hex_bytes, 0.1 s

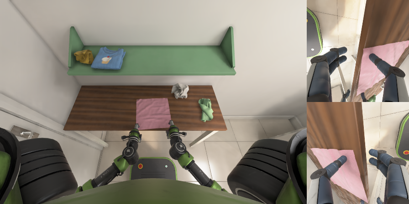R 118 811 272, -7 86 50, -6 50 -86, 52, tips 0 -35 145, 12 34 146, -12 34 146. L -107 811 248, 6 87 50, -5 -49 87, 53, tips 0 36 146, 12 -34 147, -12 -34 147. Base. Camera 1614, 0 85 52, 100 0 0

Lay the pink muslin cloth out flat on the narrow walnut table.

80580F8087F88027FF9698008008008008008008008008008037EF80D800800800947800800800800800800800800800800800800
